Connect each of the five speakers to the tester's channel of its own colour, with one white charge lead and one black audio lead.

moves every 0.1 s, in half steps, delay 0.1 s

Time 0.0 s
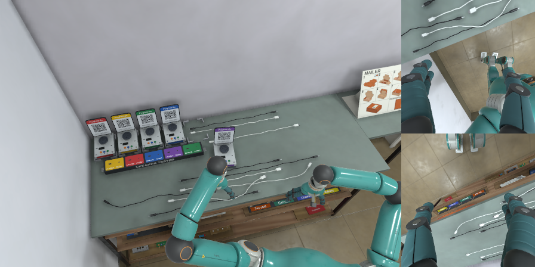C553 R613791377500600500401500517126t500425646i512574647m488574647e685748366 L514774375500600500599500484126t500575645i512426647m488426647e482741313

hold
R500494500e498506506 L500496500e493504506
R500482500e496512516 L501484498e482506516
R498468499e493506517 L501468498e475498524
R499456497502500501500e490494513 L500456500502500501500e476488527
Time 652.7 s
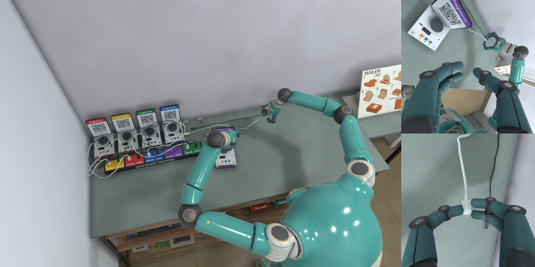C553 R592819520474595515467477591011t500484629i512512631m488512631e670761472 L538767441544572553551431551017t500518645i512483646m488483646e489753346

R437450440500482520500 L471488503
R434450441499482522500 L471490501
R435452439500484520500 L473490501
R433452438502484520500 L472490503
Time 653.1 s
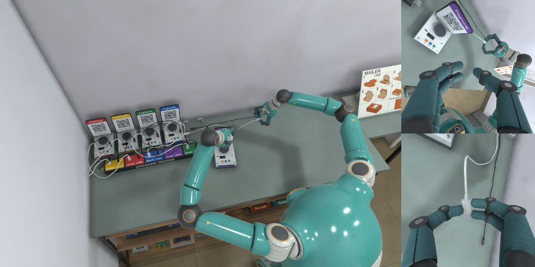C553 R577808506458590511459471586011t500484629i512512631m488512631e671758472 L532764442544572553551431551017t500518645i512483646m488483646e489753345

R433454438502484520500 L472488503
R435454439502484520500 L473490501498500499500
R435454439504484521500 L473490501
R433454438504484521500 L473490501
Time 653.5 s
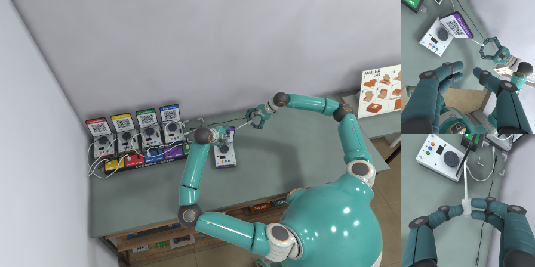C553 R562797492444583507454462580011t500484629i512512631m488512631e667757473 L526762442545572553551431551017t500518645i512483646m488483646e489752345

R433454438504484521500e474494500 L471490501
R433454438506486522500 L471490501
R434456437506486522500 L471488501
R432458436504486521500 L473490501
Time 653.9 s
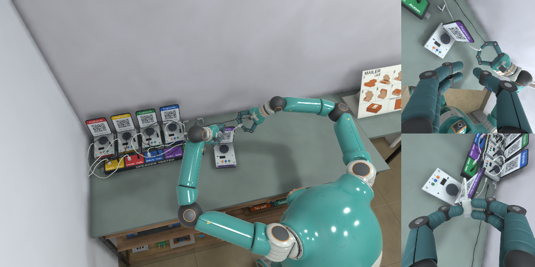C553 R547787478431572503452451573011t500484629i512512631m488512631e661756473 L520759442545572553551431551017t500518645i512483646m488483646e489751345

R433456438506486522500 L472490503
R433454438508486523500 L471492503
R434456437506488522500 L471492501
R436458437505490519500 L476494500
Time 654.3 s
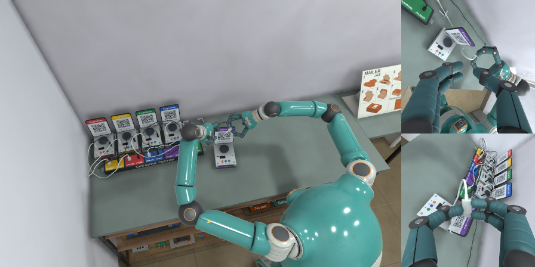C553 R532776464420560498454440566011t500484629i512512631m488512631e652756472 L514757443545572553551431551017t500518645i512483646m488483646e490750346

R445466450503494512500 L489500500
R460476465 L501506498
R481488483 L504506500
hold
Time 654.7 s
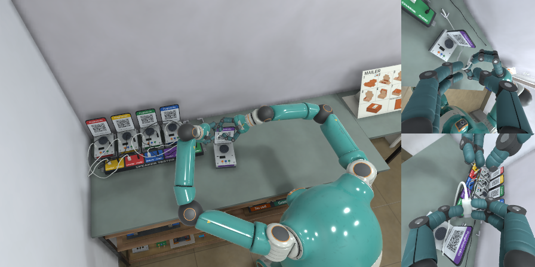C553 R521770454416554496456436563011t500484629i512512631m488512631e642755470 L512757442545572553551431551017t500518645i512483646m488483646e490750346

R500500500
hold
hold
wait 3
L504520515499500513500
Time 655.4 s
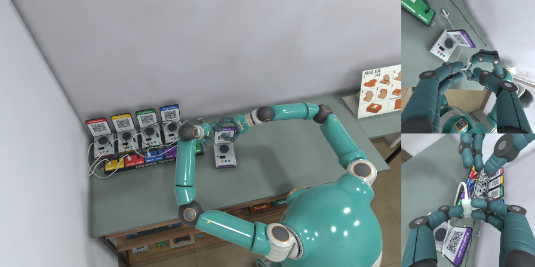C553 R521769454416554496456436563011t500484629i512512631m488512631e641755469 L512757443545572553551431551017t500518645i512483646m488483646e490750346

Rt500506497m500496499 L507536529499502523500
L512530527499502517500
L513516514
L519510502
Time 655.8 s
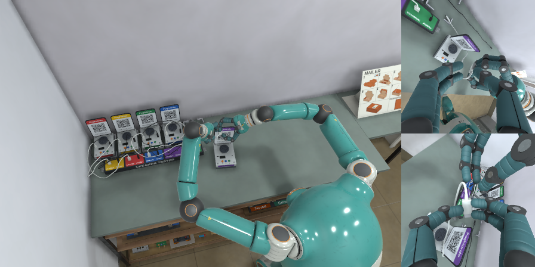C553 R521770454416554496456436563011t500484629i512513631m488512631e641755469 L513763447537577552558437551017t500518645i512483646m488483646e491750350

L525510493
L527510492
L526508496t500503501
L520512504500502500500t500504501
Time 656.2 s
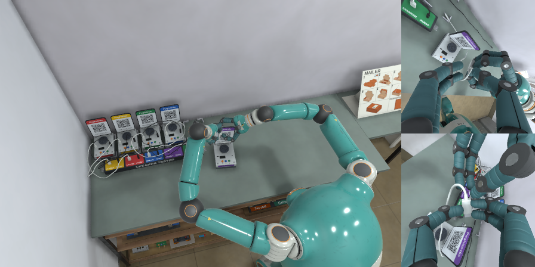C553 R521770454416554496456436563011t500484629i512512630m488513631e641755470 L518764446536577552559437551015t500515644i512483646m488483646e490751349

L514514513t500502501m500500501
R500500500 L510512513500500500500
L504506511
L502502505t500499500
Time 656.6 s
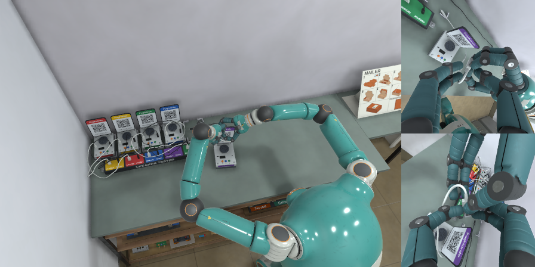C553 R521770454416554496456436563011t500484629i512512631m488513632e641755469 L521767448537577552559437551018t500519646i512483646m488483647e491752350

hold
Lt500495499i500504500m500506499
Lt500494499
Lt500495500i500505500m500506499
Rt500506496i500497499m500495497 Lt500496500i500505500m500505500
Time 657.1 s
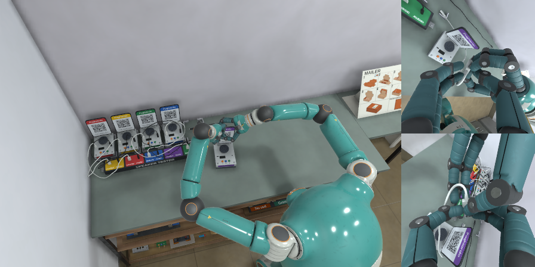C553 R521769454416554496456436563011t500484629i512513631m488513632e641755469 L521767449537577552559437551012t500515645i512485646m488486647e491752351

Lt500496500i500505500m500505500
Lt500495500i500505500m500505500
Lt500495500i500499500m500505500
Lt500495500i500499500m500506500
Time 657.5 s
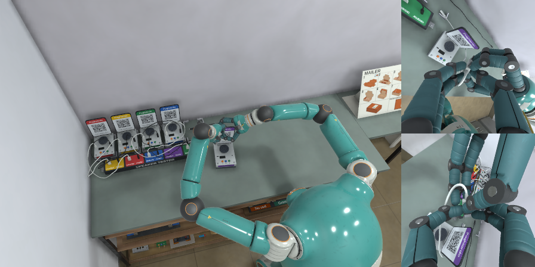C553 R521769454416554496456436563011t500484629i512513631m488513631e641755469 L521767449537577552559437551003t500511646i512489647m488491647e491752351

Lt500500499m500503500
Lt500489495i500510497m500509496
Lt500493497i500508498m500506497
hold
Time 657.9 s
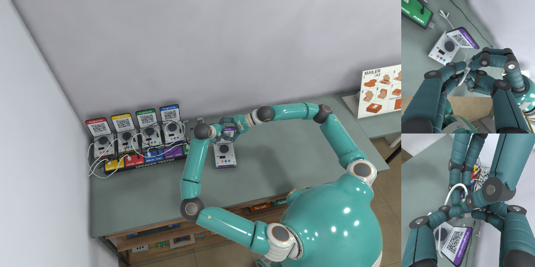C553 R521770454416554496456436563011t500485629i512513631m488513631e641755469 L521767449537577552559438551001t500509645i512490647m488493647e491752351

Lt500493497i500507497m500506497
Lt500492497i500508497
Lt500491496i500509497m500507497
Rt500504498i500497499m500496498
Rt500501499i500499499m500499499 Lt500490495i500510496m500508496
Rt500499500i500501500m500501500
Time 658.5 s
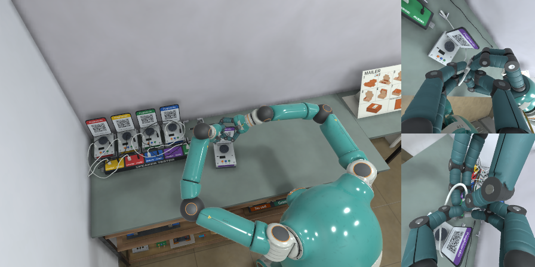C553 R521769454416554496456436563011t500485628i512513632m488513631e641755469 L521767449537577552559438551000t500508645i512490647m488493647e491752351

Rt500498500i500502500m500502500 Lt500488495i500511496m500510496
Rt500496500i500504500m500503500
Rt500495501i500505500m500505500 Lt500487494i500512495m500510496
Rt500492502i500506499m500507500
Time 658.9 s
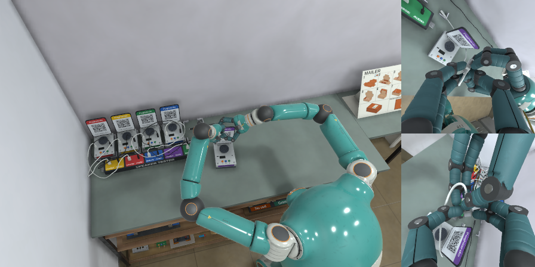C553 R521769454416554496456436563015t500483628i512516632m488515631e641755470 L521767449537577552559438551000t500507645i512490647m488495646e491752351

Rt500492502i500504499m500505499 Lt500486493i500514494m500511495
Rt500492502 Li500515494
Rt500495502 Lt500485492i500516493m500510495
Rt500499501 Lt500484492i500517493
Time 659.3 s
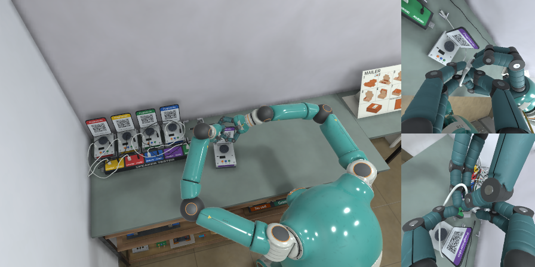C553 R521769454416554496456436563028t500475629i512521631m488520630e641755469 L521767449537577552559437551000t500507645i512490647m488499645e491752351

Rt500503500 Lt500483490i500517492m500509495
Rt500504500 Lt500482490i500518492m500509495
Lm500510495
Rt500502500 Lt500481490i500519491
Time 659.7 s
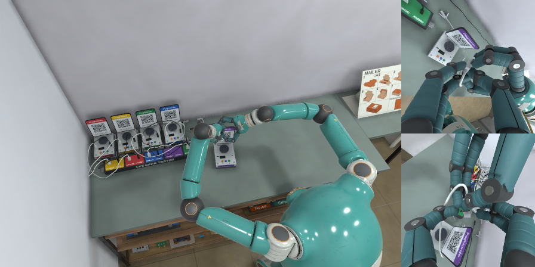C553 R521770454416554496456436563026t500477630i512521631m488521630e641755469 L521767449537577552559437551000t500506645i512490647m488500644e491752351

R503502503
R514506513 Lt500480488i500520490m500511494
R525510524500502500500e529500508
R532512527493506506500e542508509
R535512524486512512500 L502496501
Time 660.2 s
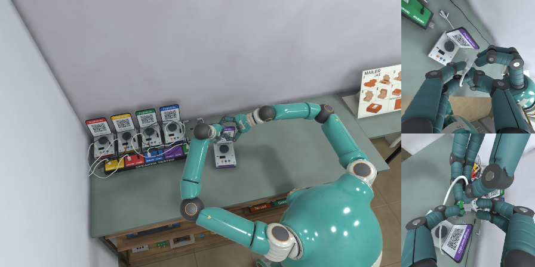C553 R524771457416554497456436563025t500478630i512521631m488521630e644755470 L521768449537577552559437551000t500506645i512489647m488500644e491753351

R537512520484516513500 L508474506
R539516517482516512500t500496500i500504500m500504500 L519452512502500501500
R539510517483514514500t500494500i500506500m500506500 L531424520509502504500
R539512515483514514500m500506500 L541410526517502507500
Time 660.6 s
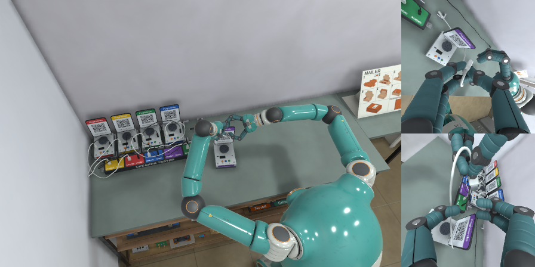C553 R532773462411546500469441574026t500478630i512521631m488521630e656760472 L523762450537577553559437551000t500506644i512489647m488500644e492750353

R541512511483514514500 L549408532525504508500
R541510511481512514500 L550412535526504509500
R542510509481512514500 L554414536528504512500
R542510509483512514500 L556414537528504512500
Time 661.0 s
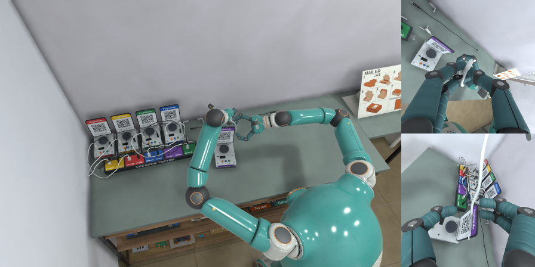C553 R540776465407537504483449584037t500472630i512526631m488527630e667767472 L533742457534570564564434539000t500506644i512489647m488500644e497742360

R543510507483512514500 L556414537528502512500
R541510505480512515500 L552412536528502512500
R541510505480510515500 L548410534528502512500
R541512505480510515500 L543408532527500514500
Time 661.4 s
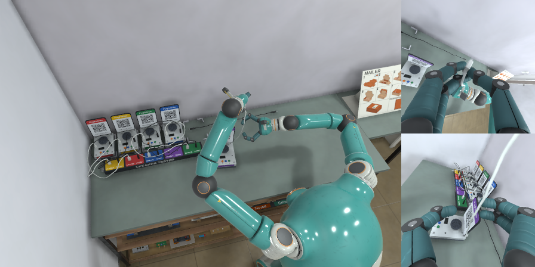C553 R551778466404526508498462592038t500472630i512527631m488527630e681778469 L546720467529556577572434521000t500506644i512489647m488500644e506731368

R541510505482510516500 L536402528528500516500
R541510505482508516500 L529398523528500516500
R542510503480508515500 L519396517526498516500t500479488i500522490m500512494
R543510501480508515500 L508396512526498516500t500477485i500524488m500514492
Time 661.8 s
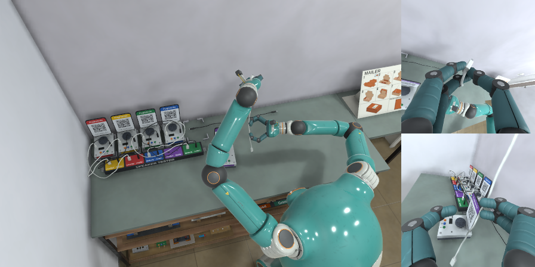C553 R559780467402517511506474596038t500472630i512527631m488527630e689785465 L553701472524544586579439510000t500506644i512489647m488500644e512723372

R541510500482508516500 L498394506526498516500t500474483i500526487m500516491
R540510502481506518500 L490394498524496515500t500473482i500527486m500516490
R541510500479506517500 L483394493526494516500m500516490
R537512501482506516500e532552457 L478400490523496517500t500478487i500523489m500512493
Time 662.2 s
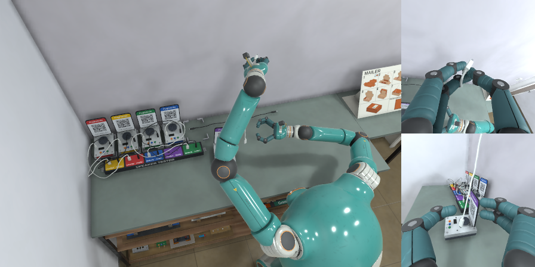C553 R568782468401507515514489598038t500472630i512527631m488527630e699795457 L553677474518530594585448501000t500505644i512489647m488501644e520713372

R516510503489504510500e510542472 L478420490513498510500t500483491i500519492m500507496
R493508506e491526490 L482444492t500488494i500514494m500503498
R489502504499500502500e487510499 L489468495m500504498
Li500515494
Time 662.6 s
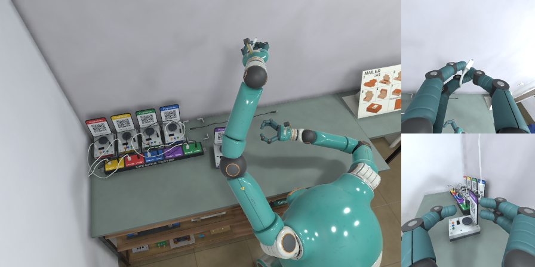C553 R572784468401501517517500599038t500472630i512527631m488527630e701804451 L548658472514521597589454497000t500506645i512489648m488500644e528705371

Lt500485492i500517493m500507497
L500498500502498501500t500482490i500520491m500510495
Lt500480488i500521490m500511494
hold
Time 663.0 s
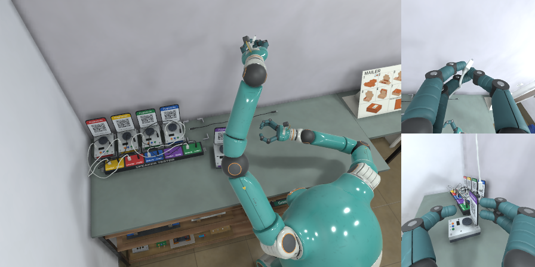C553 R572784468401500517517500599038t500472630i512527631m488527630e701804451 L548658472513520597589455497000t500506645i512489648m488500644e528705371

hold
Lt500486493i500516493m500505497
Lt500488494i500515494m500504498
hold
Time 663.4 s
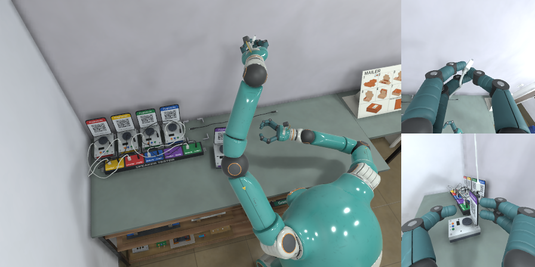C553 R572784468401500517517500599038t500472630i512527631m488527630e701804451 L548658472513520597589455497000t500506644i512489648m488501644e528705371

Lt500486493i500516493m500506497
Lt500483491i500519492m500508496
Lt500480488i500521490m500511494
hold
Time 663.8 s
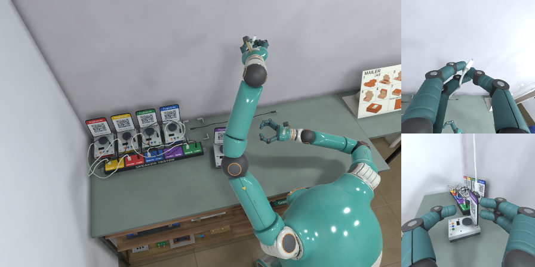C553 R572784468401500517517500599038t500472630i512527631m488527630e701804451 L548658472513520597589455497000t500506645i512489648m488500644e528705371

hold
Lt500487493i500516493m500505497
Lt500488494i500515494m500504498
hold
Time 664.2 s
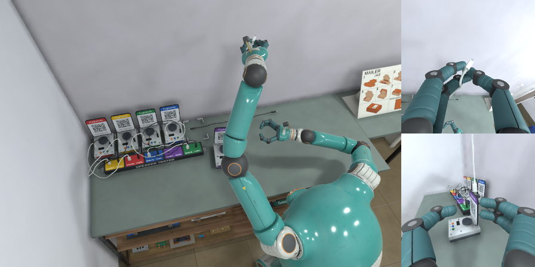C553 R572784468401500517517500599038t500472630i512527631m488527630e701804451 L548658472513520597589455497000t500506644i512489648m488501644e528705371

hold
Lt500484491i500518492m500508496
Lt500481489i500520491m500510495
Li500521490
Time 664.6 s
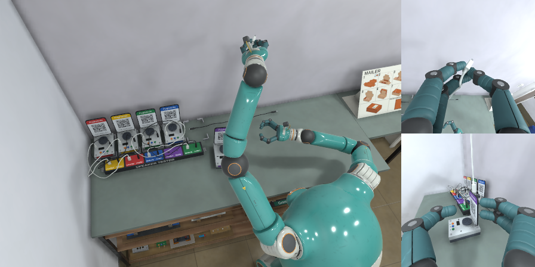C553 R572784468401500517517500599038t500472630i512527631m488527630e701804451 L548658472513520597589455497000t500506645i512489648m488500644e528705371

Lt500484491i500518492m500507496
Lt500488494i500515494m500504498
hold
hold
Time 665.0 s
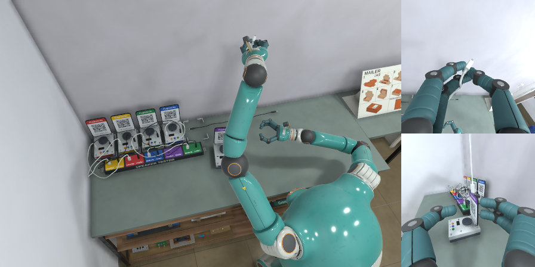C553 R572784468401500517517500599038t500472630i512527631m488527630e701804451 L548658472513520597589455497000t500506644i512489648m488501644e528705371

Lt500486493i500516493m500505497
Lt500483491i500518492m500508496
Lt500480488i500521490m500510494
Lt500482489i500520490m500509495
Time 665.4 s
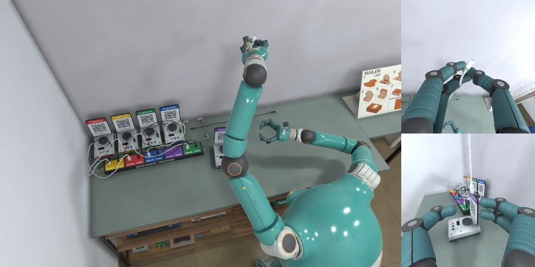C553 R572784468401500517517500599038t500472630i512527631m488527630e701804451 L548658472513520597589455497000t500506645i512489648m488501644e528705371

Lt500488494i500515494m500505498
Lm500504498
hold
Lt500487493i500516493m500505497
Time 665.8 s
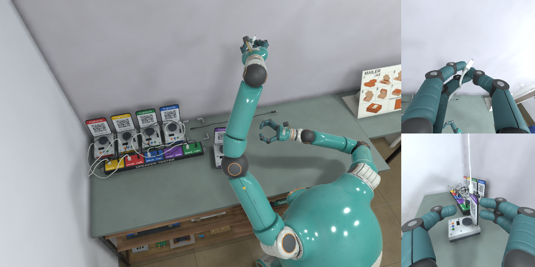C553 R572784468401500517517500599038t500472630i512527631m488527630e701804451 L548658472513520597589455497000t500506645i512489648m488501644e528705371

Lt500483491i500519492m500508496
Lt500480488i500521490m500510494
Lt500484491i500518492m500507496
Lt500488494i500515494m500504498
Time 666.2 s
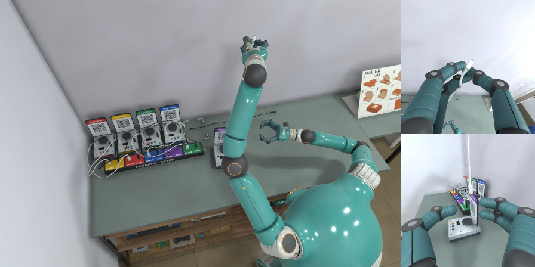C553 R572784468401500517517500599038t500472630i512527631m488527630e701804451 L548658472513520597589455497000t500505645i512489648m488501644e528705371

hold
hold
hold
L503500499500486500500
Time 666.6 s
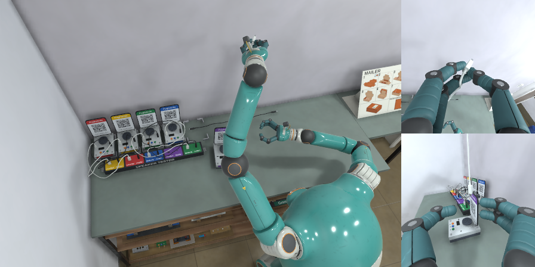C553 R572784468401500517517500599038t500472630i512527631m488527630e701804451 L548658472513520597589455497000t500506645i512489648m488501644e528705371

L504500500500470500500
L509498500500464500500
R500500500 L508500501500464500500
L506500501500464500500
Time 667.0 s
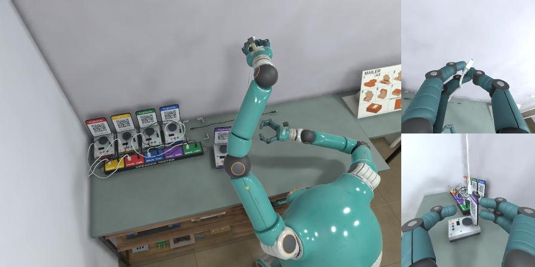C553 R572784468401500517517500599038t500472630i512527631m488527630e701804451 L549658472496520598588454513000t500506645i512489648m488501644e531702370

L506498502500462500500
L506498502500462500500
L508500501502464501500
L506500501502464501500
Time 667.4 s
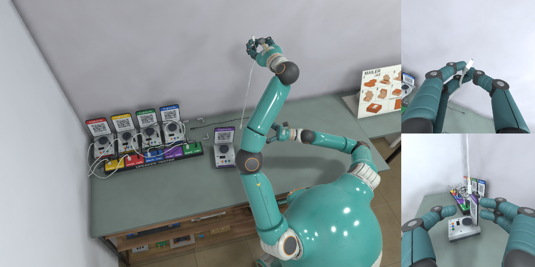C553 R572784468401500517517500599038t500472630i512527631m488527630e701804451 L549658472469521593581454537000t500506645i512489648m488501644e541697371

L504498502500466500500
L504498502500480500500
hold
L496502498500498500500
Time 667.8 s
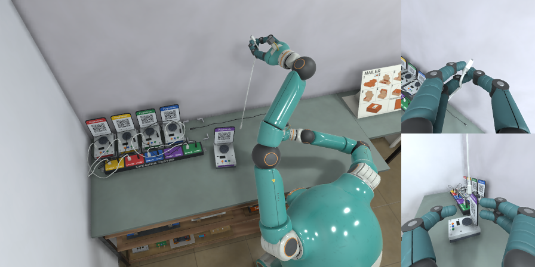C553 R572784468401500517517500599038t500472630i512527631m488527630e701804451 L550658473449520584571454554000t500506645i512489648m488501644e553695374

hold
hold
hold
hold
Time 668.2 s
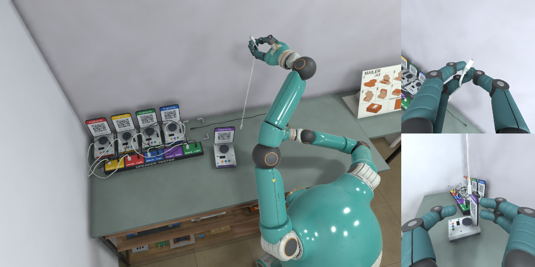C553 R572784468401500517517500599038t500472630i512527631m488527630e701804451 L549658472448520583570454555000t500506645i512489648m488501644e553695374

hold
hold
hold
hold
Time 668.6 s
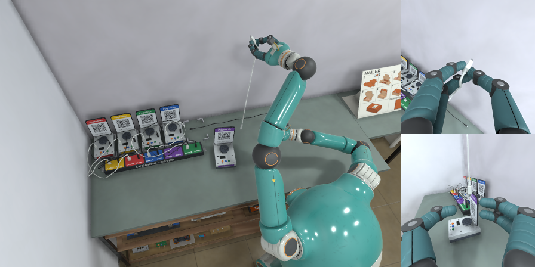C553 R572784468401500517517500599038t500472630i512527631m488527630e701804451 L550658472448520583570454555000t500506645i512489648m488501644e553695374

L498500499500516500500
L496500498500532500500
L490500498498538499500t500486493i500516493m500506498
L493500497498540499500t500488494i500515494m500505498
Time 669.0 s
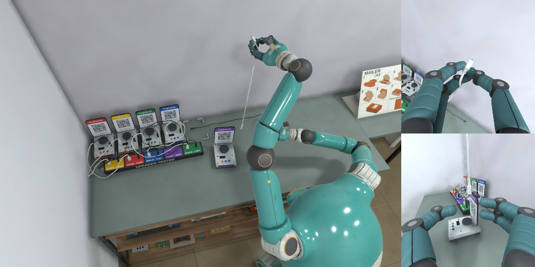C553 R572784468401500517517500599038t500472630i512527631m488527630e701804451 L550658472458520589576454546000t500506645i512489648m488501644e546696372

L496500498500540500500
L496500498500538500500t500484491i500518492m500507496
L494500498500538500500t500481490i500520491m500509495
L494500499500536500500t500480488i500521490m500510494
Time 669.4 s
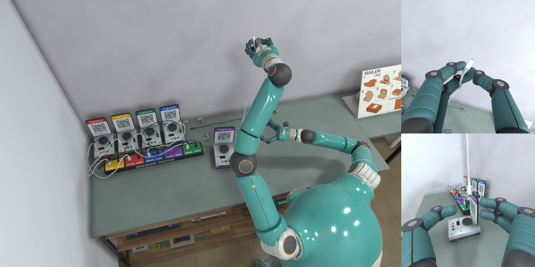C553 R572784468401500517517500599038t500472630i512527631m488527630e701804451 L549658472486521597586454522000t500506645i512489648m488501644e534700370

L496500500500522500500t500485492i500517493m500506497
Lt500488494i500516494m500504498
hold
hold
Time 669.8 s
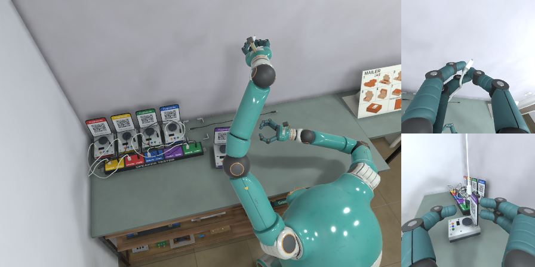C553 R572784468401500517517500599038t500472630i512527631m488527630e701804451 L549658472503520598589455507000t500505645i512489648m488501644e529703370

hold
hold
hold
R470500509502494501500
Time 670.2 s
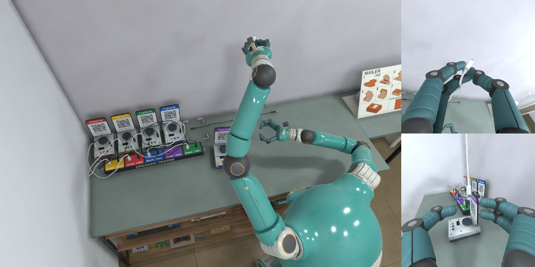C553 R572784468401500517517500599038t500472630i512527631m488527630e701804451 L549658472503520598589455507000t500506645i512489648m488501644e529703370

R440500518506488502500
R428500521507486503500
R434502517507486503500
R460500511
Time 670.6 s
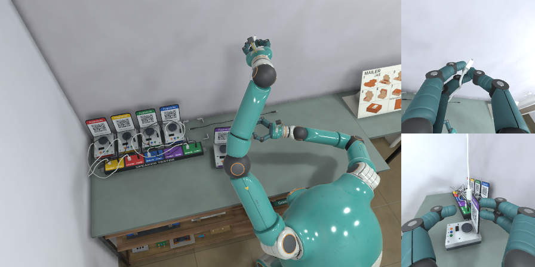C553 R561784471401498510510497599038t500472630i512527631m488527630e693799458 L549658472502520598589455507000t500506645i512489648m488501644e529703370

R488500503
hold
hold
hold
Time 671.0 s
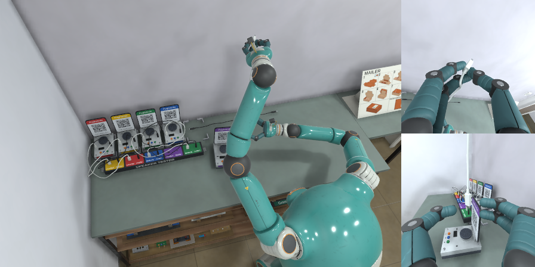C553 R556784473400497507507495600038t500472630i512527631m488527630e688796461 L549658472502520598589455507000t500506645i512489648m488501644e529703370

R478500499500488500500t500506500i500495500m500496500
R462500501500478500500m500495500
R466498507500484500500i500495500
R478500506t500499499i500500499m500501500
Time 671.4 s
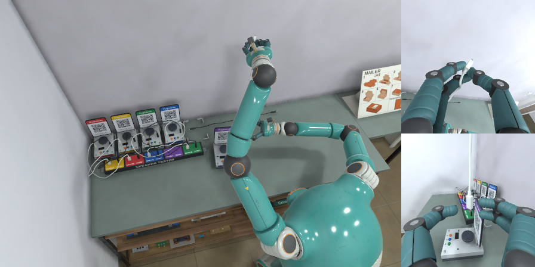C553 R552784472400497499499495600031t500476630i512524631m488525630e684785466 L549658472502520598589455507000t500506645i512489648m488501644e529703370

R487500501t500500499i500499499m500499500
Rt500497500i500499500
Rt500500499i500497499m500497499
Rt500502500i500498500m500498500
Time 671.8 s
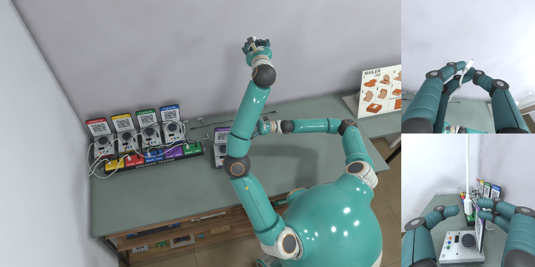C553 R549784473400497496496495600029t500477629i512522630m488523630e681781468 L549658472502520598589455507000t500506645i512489648m488501644e529703370

Rt500502500i500499500m500499500
Rt500502501m500499501
Rt500501500i500499500m500499500
Rt500499500i500500501m500500501
